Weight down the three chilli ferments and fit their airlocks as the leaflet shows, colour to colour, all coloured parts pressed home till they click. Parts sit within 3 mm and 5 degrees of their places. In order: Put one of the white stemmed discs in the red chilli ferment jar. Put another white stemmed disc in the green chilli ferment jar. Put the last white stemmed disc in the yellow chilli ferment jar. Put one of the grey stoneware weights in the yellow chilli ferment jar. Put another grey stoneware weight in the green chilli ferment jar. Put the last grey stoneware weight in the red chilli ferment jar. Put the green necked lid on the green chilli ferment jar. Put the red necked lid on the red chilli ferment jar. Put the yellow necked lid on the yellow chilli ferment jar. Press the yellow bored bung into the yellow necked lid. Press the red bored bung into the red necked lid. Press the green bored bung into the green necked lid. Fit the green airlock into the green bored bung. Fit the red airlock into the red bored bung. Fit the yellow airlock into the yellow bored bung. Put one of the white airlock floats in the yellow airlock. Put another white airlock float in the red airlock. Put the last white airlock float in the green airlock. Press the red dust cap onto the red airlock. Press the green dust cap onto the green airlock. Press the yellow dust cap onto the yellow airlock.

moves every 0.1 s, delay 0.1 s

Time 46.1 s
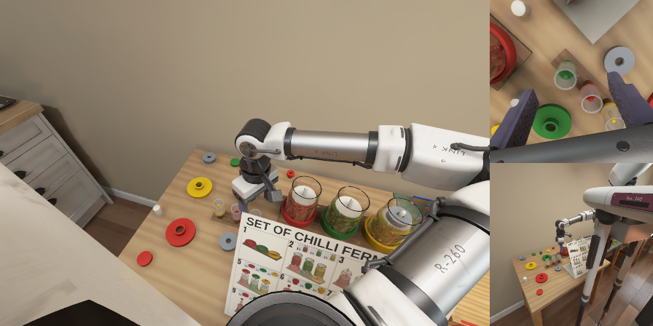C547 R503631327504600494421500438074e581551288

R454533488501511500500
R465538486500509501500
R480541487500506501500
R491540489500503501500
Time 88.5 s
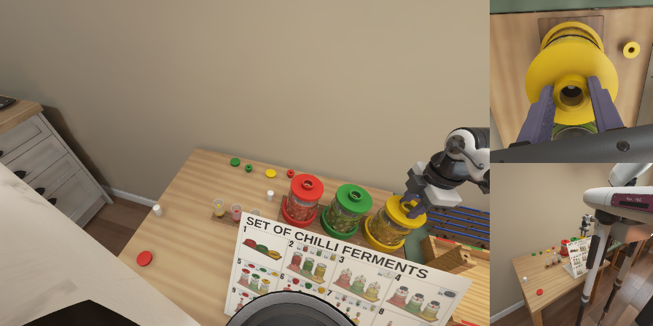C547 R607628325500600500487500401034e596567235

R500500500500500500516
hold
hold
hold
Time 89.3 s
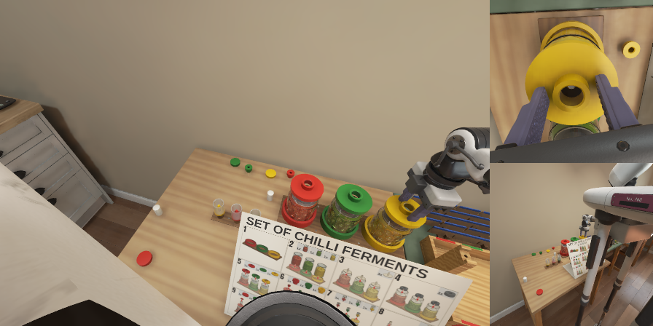C547 R607628325500600500487500401050e596567235

R498484497500500500497
R494483490
R489488479500496501500
R483495466499486502500
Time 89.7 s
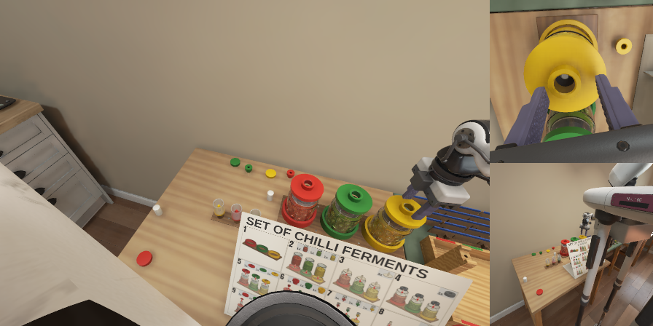C547 R605622322500600500488500401047e595564233

R481503460499476502500
R483513461499470503500
R488524466499469503500
R495537472499472502500
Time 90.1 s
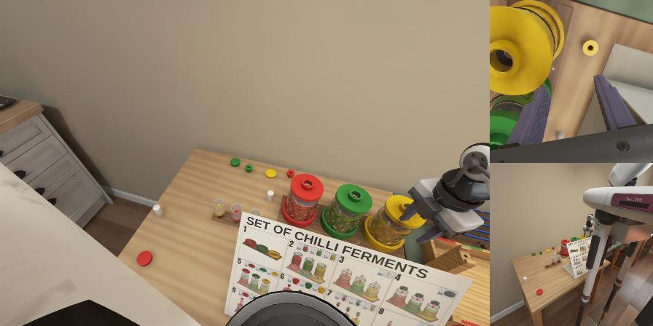C547 R598625306497600499523500403047e592565218

R500545479499479502500
R503546487499489501500
R504540493
R503530497
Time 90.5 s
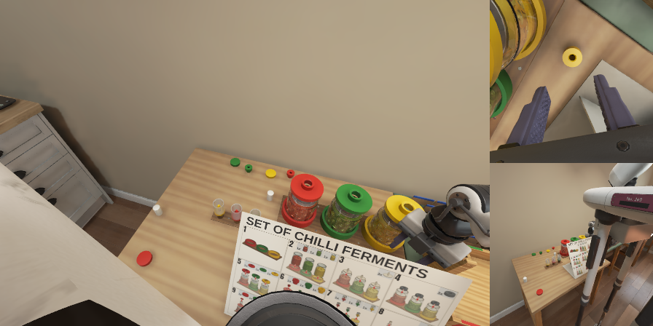C547 R598643299496600497546500411047e590575210

R502519499
hold
R500502500
hold
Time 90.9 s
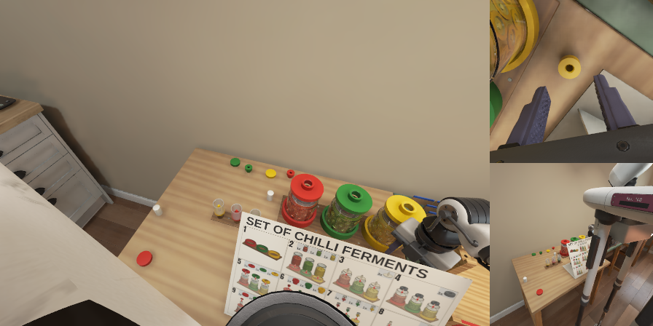C547 R598649298496600497546500411047e590579210

R500500500
Re501497501
Re501480504
R500500501e501464508
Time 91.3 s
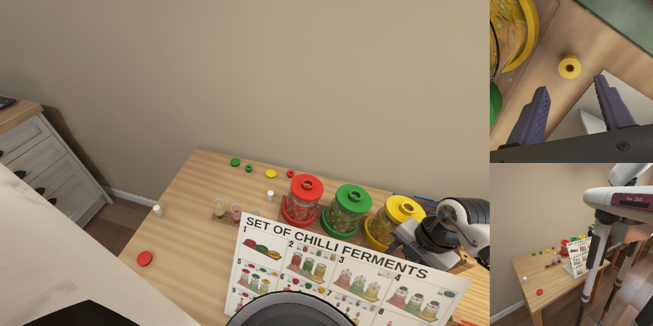C547 R598650298496600498546500411047e590579210

Re499457509
Re498460512
Re497461513
R500499500e495460514
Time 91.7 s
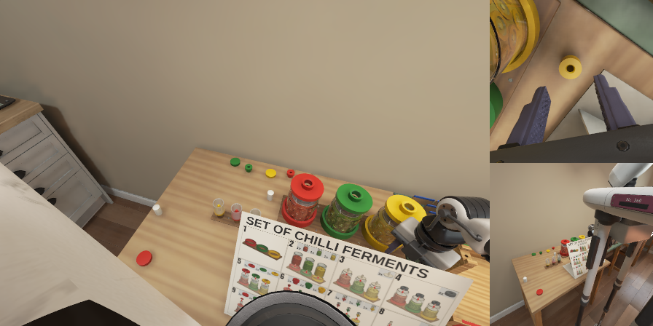C547 R598649298496600497546499411047e590563214

Re494462517
Re493464518
Re493471516
hold
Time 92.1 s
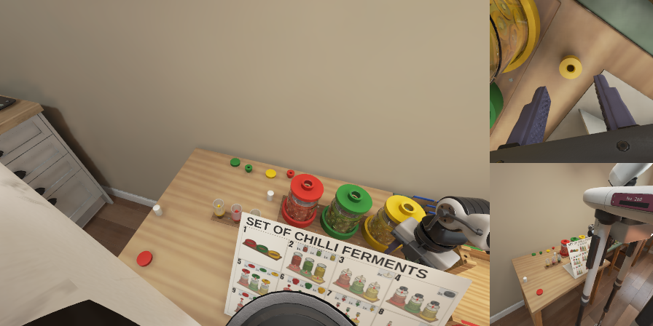C547 R598650298496600497546499411047e588547221

hold
R500500500
hold
hold
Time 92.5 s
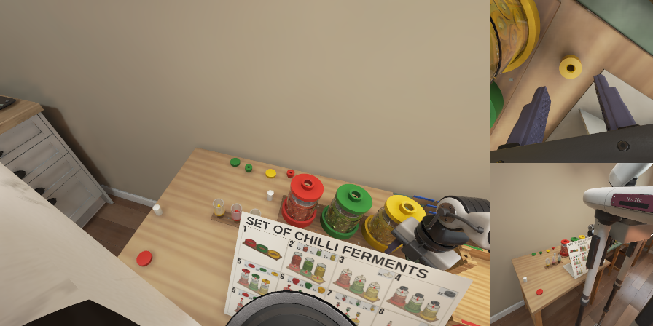C547 R598649298496600497546500411047e587543223

R499509499499494502500e506515499
R498520499498490504500e511528498
R498530499499492503500e511531501
R499532500
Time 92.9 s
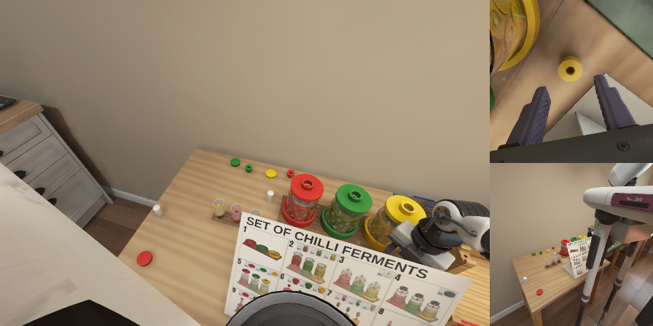C547 R598655298492600495554500416047e589549223

R499527500
R500519500500500500460
R500511500500500500460
R500504500500500500460
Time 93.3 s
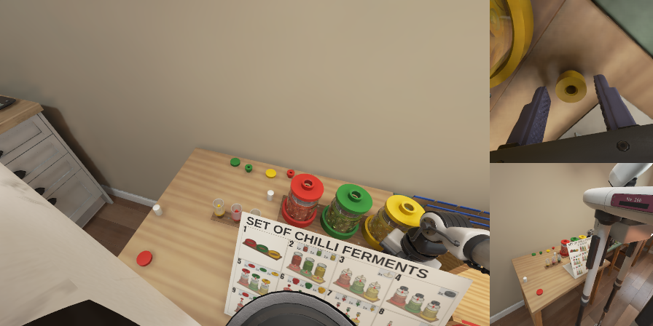C547 R597665298492600495555500416047e592557225

R500500500500500500460
R500499500500500500470
hold
R500498500
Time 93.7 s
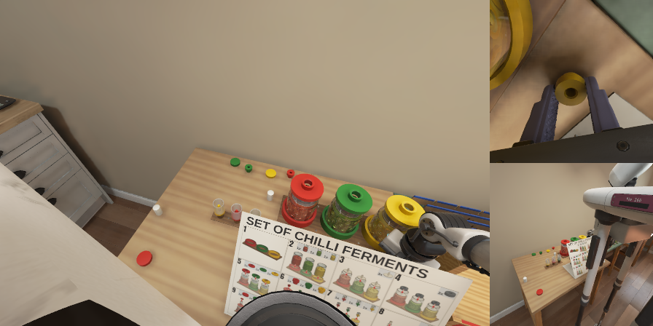C547 R597665298492600495555500416030e592558225

R500490499
R499478499500501500500
R497462499500505500500e492484486
R494451499500511500500e491488480
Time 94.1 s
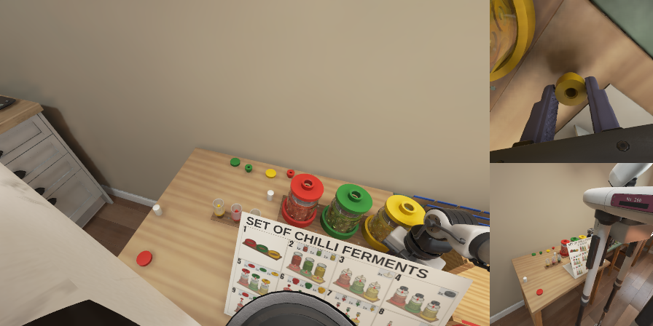C547 R597659298492600495554500416030e591555224

R495444501500517500500e491493477
R497442506500521500500e494499482
R501444514500524501500e497497494
R505448522500524501500e502499507
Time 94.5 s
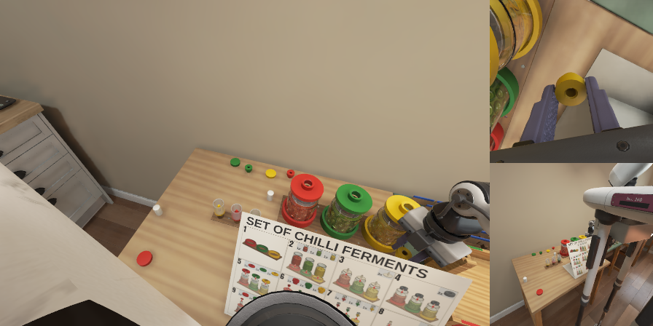C547 R596636299492600498531500405030e588551215

R510456533500524501500e506498522
R515465541500523500500
R517476543500518500500
R517486540500513500500
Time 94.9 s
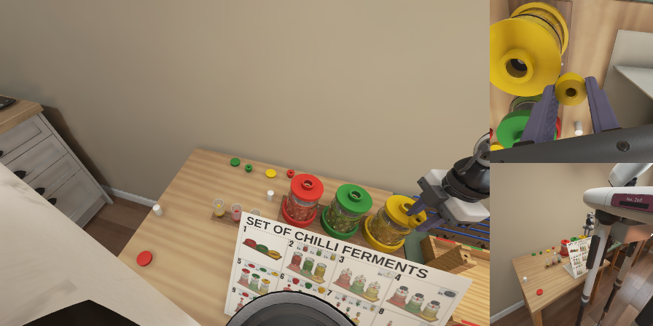C547 R601618313491600500497500400030e589549223

R513497530500508500500
R509503520
R504504509501501499500
hold
